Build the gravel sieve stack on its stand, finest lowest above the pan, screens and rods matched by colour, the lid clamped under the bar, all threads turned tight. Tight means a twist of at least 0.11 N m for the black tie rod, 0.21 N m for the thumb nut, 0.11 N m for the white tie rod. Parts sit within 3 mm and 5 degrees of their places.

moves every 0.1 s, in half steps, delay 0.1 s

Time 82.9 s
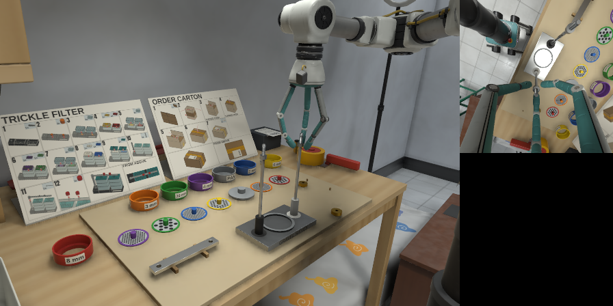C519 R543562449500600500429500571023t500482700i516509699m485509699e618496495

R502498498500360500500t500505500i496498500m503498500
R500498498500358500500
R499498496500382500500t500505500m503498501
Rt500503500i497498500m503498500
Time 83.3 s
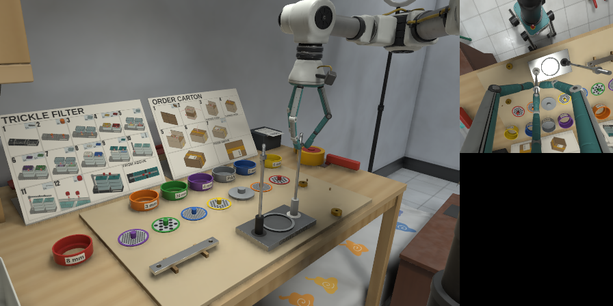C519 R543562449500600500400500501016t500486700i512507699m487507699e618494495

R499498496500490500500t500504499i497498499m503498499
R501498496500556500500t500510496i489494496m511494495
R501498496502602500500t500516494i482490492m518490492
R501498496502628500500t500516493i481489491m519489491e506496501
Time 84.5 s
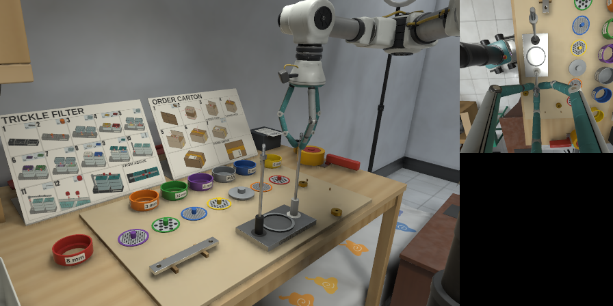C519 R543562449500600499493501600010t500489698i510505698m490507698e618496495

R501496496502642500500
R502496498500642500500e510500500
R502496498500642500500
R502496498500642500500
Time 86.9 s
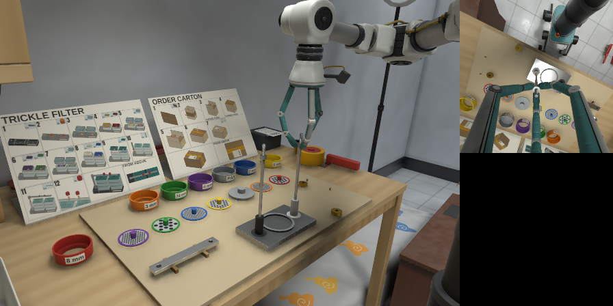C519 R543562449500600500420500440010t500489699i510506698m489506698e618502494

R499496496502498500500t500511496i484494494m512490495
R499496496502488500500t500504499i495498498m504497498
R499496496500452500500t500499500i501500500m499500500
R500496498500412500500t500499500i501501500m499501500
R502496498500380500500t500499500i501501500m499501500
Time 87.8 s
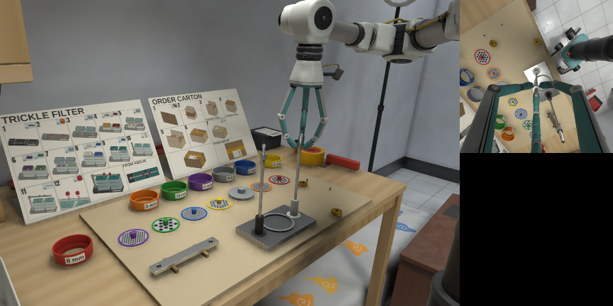C519 R543562449500600500483500401018t500485699i513507699m486508699e618501494

R501498496500358500500t500498500i502501500m499501500
R502498498500358500500
R502498498500360500500t500499500
R500498498500360500500i501501501m499501501e511486504
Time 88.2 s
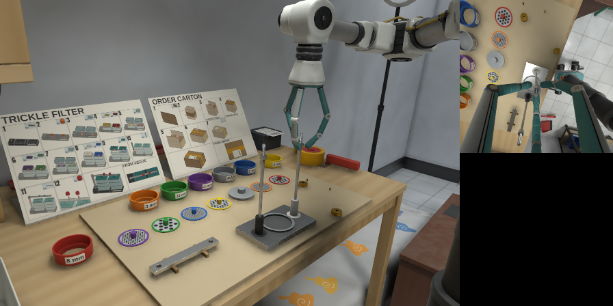C519 R543562449500600500558500418022t500483699i515508699m485509699e618500494

R499498496500360502500
R499498496500358502500t500499500
R501498496500358500500
R502498498500358500500
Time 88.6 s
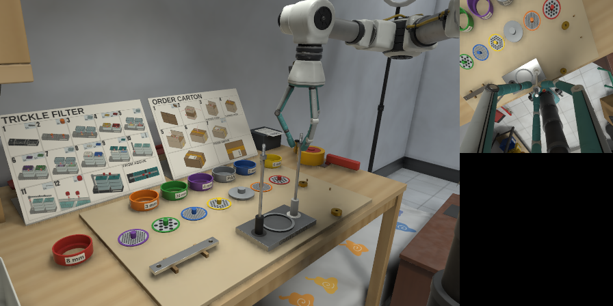C519 R543562449500600500598500482024t500482699i516509700m484510700e618498495

R502496498500360500500
R499496496500360500500
R501496496500360500500
R501498496500358500500e509488502
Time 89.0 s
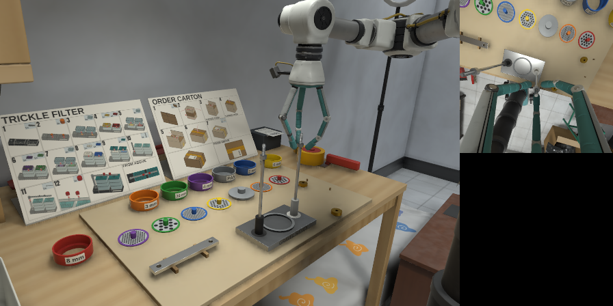C519 R543562449500600500583500556024t500481699i516509700m484510700e618497495

R502498498500358500500
R502498498500358502500
R499498496500360502500
R499498496500360500500
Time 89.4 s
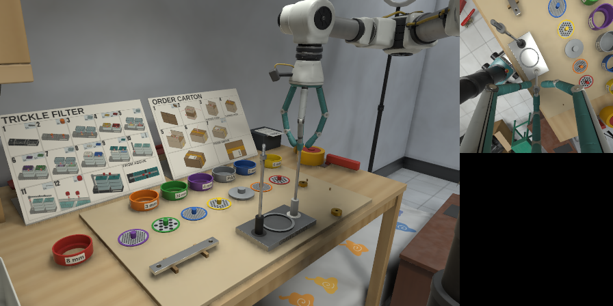C519 R543562449500600500519500598024t500481699i516509700m484510700e618496495

R499498496500360500500
R502498498500358500500
R502498498500358500500
R502498498500358500500e509486502
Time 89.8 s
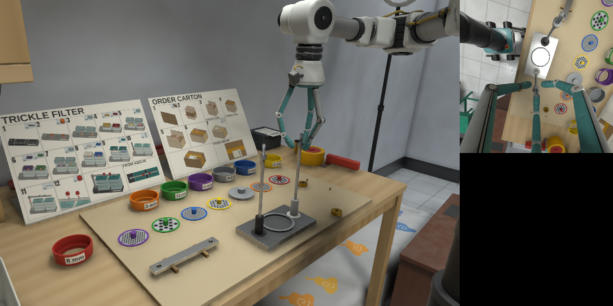C519 R543562449500600500444500583024t500481699i516509700m484510700e618496495

R501498496500360500500t500502501i497498500m503498500
R499498496500360500500t500504501i495497500m505497500
R501498496500366500500t500505500m505497500
R502496498500404500500t500502499i498499499m502499499
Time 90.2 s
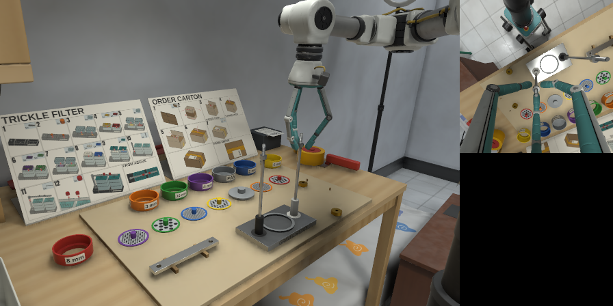C519 R543562449500600500402500520019t500483700i513508700m487508700e618494495

R502496498500456500500t500506498i493496497m507496497
R501498496500528500500t500511496i486492494m514492494
R501498496502584500500t500509497i488493496m512493496
R501498496502622500500t500510497i487492495m514492495
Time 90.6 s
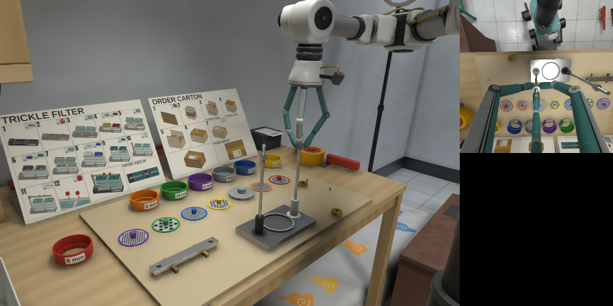C519 R543562449500600499401500485012t500488699i510506699m489506699e618494495

R499496496500640500500i485492494m514491494
R499498496500646500500t500511497i484493494m514490494
R501498496500646500500t500511496e510502500
R501498496500646500500i483494494m514489494
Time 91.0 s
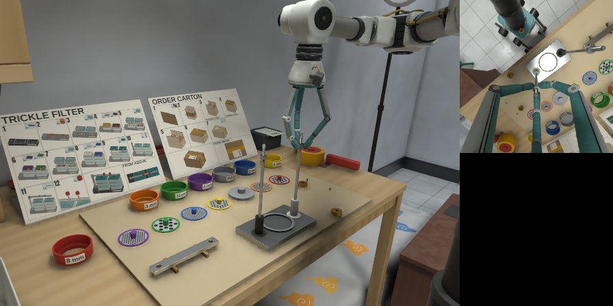C519 R543562449500600500415500553011t500488699i511505699m490507699e618495495

R501498496500646500500t500511496m515489493
R500496498500648500500t500511496i482493493m515488493
R500496498500648500500
R499498496500648500500t500512496i481492493m516487493
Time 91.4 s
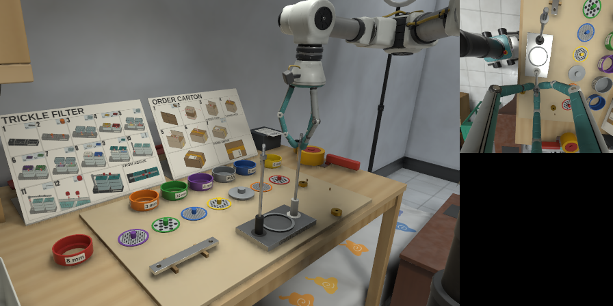C519 R543562449500600500479500598011t500489699i511506699m490507699e618496495

R501498496502646500500e511500502
R501498496502646500500i481493492m517487492
R501496496500646500500t500513495i480492492
R501496496500648500500
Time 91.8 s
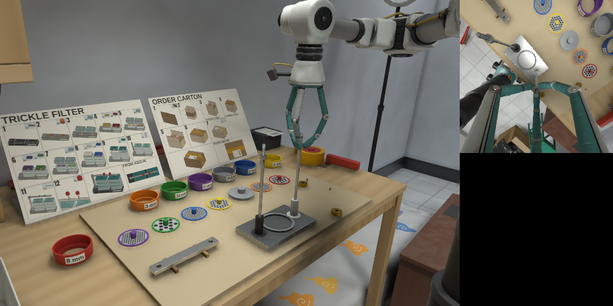C519 R543562449500600500557500582011t500489699i510506699m490506699e618497495

R502498498500648500500i479492491m518487491
R501498496500648500500t500514495m518486491
R501498496500646500500i478492491m519486491
R501496496500646500500e510502500
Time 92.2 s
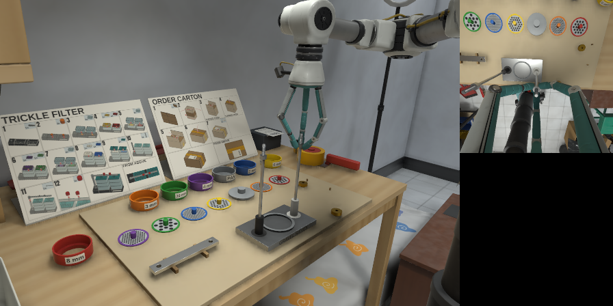C519 R543562449500600500599500515010t500489698i510506699m490506699e618498495

R501496496500640500500
R501496496500602500500
R501496496502558500500
Ri480490491m520488491
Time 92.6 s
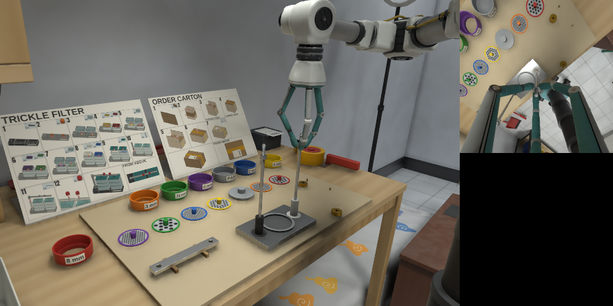C519 R543562449500600500582500443010t500489698i509507699m489505699e619499494

hold
R499496496500502500500
hold
Rt500507498i490495496m511494496
Rt500499500i499500500m500499500
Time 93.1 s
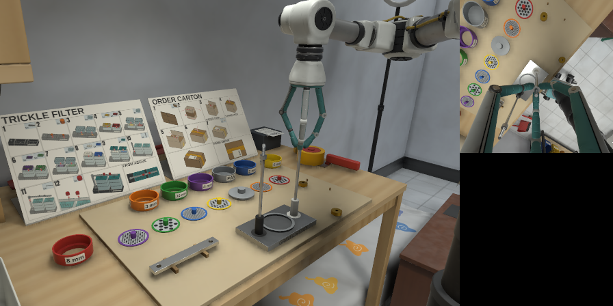C519 R543562449500600500576500435010t500489698i509507699m489505699e618499494

Ri501500500m499500500
Rt500499500i501501500m499501500
Rt500498500i501501500m498501500
Rt500497500i502501500m498501500
Rt500491500i507504500m492504500
Rt500490500i509505500m492505500
Rm493505500
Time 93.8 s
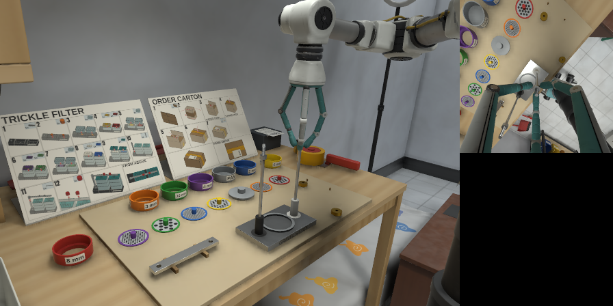C519 R543562449500600500576500435021t500482699i514509699m485508700e618499494

hold
hold
Rt500500501
R502498498500476500500
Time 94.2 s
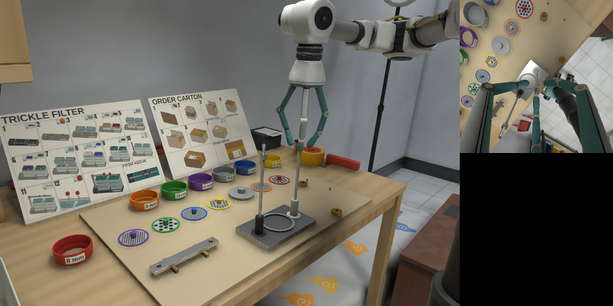C519 R543562449500600500576500435038t500475699i521513699m478512700e618499494

R501498496500434500500
R501498496500392500500
R501498496500368500500
R502498498500358500500e511490502
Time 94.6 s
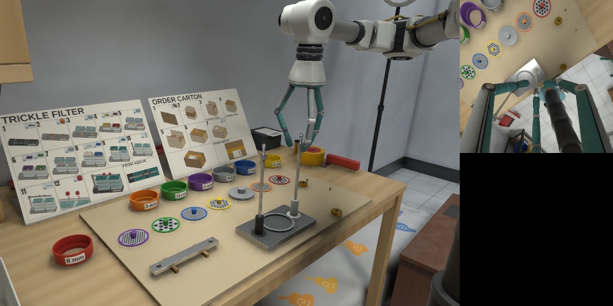C519 R543562449500600500594500467038t500475700i521513699m478513700e618499494

R502498498500356500500
R500506500492380500500
R498518502478422501500
R497536507463462498500
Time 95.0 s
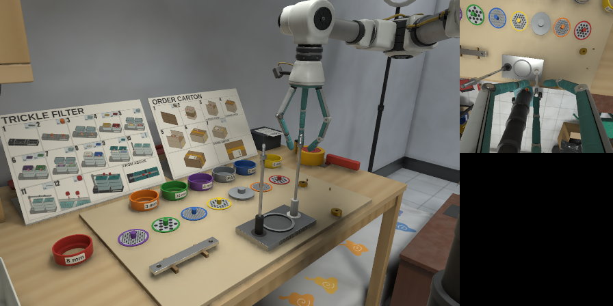C519 R543563449501600498592500539038t500475700i521513699m478513700e618498495

R498552511454486496500
R499570513452496494500
R499586513451500492500
R498602511451502492500
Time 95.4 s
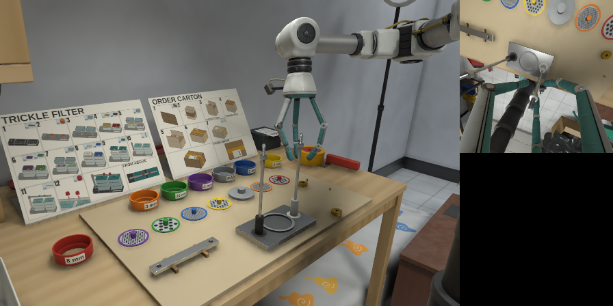C519 R543571449505596474588509548038t500475700i521513699m478513700e624501494

R500614510451502492500
R499620506460502494500e495554485
R501620504475500497500
R500608500
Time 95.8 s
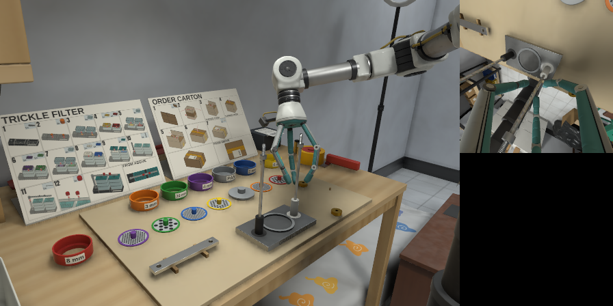C519 R543589450509586450588516544038t500475700i521513699m478513700e625509492

R502590498
R501564496
hold
hold
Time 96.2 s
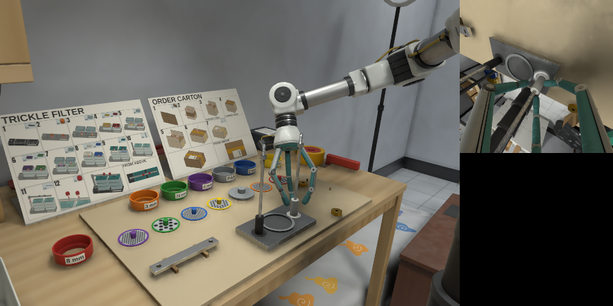C519 R543603450509584447588518543038t500475700i521513699m478513700e622516490

hold
Rt500507500i496497500m505497500
Rt500512500i491494500m510494500
Rt500512500i490493500m511494500
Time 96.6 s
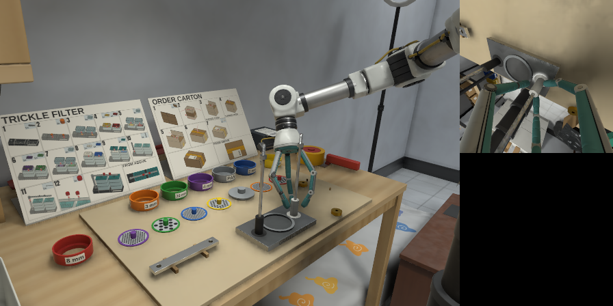C519 R543604450509585448588518543031t500479700i519512699m480511700e622516489

Rt500506500i496497500m505497500
Rt500503499i497498499m502499499
Rt500512495i485491494m514492494
Rt500521491i474485488m525486488
Rt500527489i467481484m532482484
R502498498500510500500t500520492i476485489m524486489
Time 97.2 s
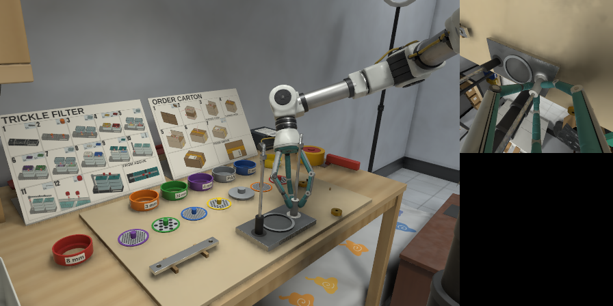C519 R543604450509585448588518543018t500486699i514509699m487508699e622516489

R504496499500524500500
R508496498500540500500m523485489
R508496498498548500500
R510496498498552500500
